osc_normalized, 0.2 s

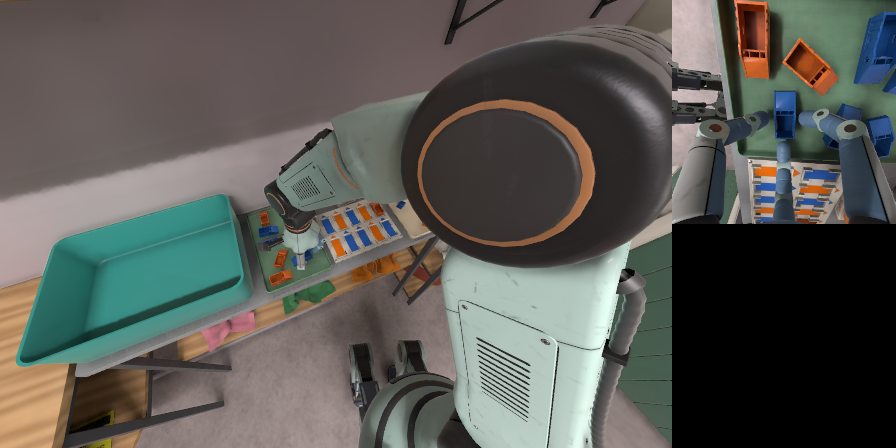R 337 274 28, 0 1 -100, 100 -9 0, 40, tips 0 -28 147, 24 14 146, -24 14 147. Camera 50 206 592, 56 -3 -83, -6 -100 0

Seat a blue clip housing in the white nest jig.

[0.000, 0.000, -0.021, 0.000, 0.000, 0.000, 0.53, 0.000, 0.007, 0.000, -0.010, -0.003, 0.000, 0.007, 0.000, 0.003]
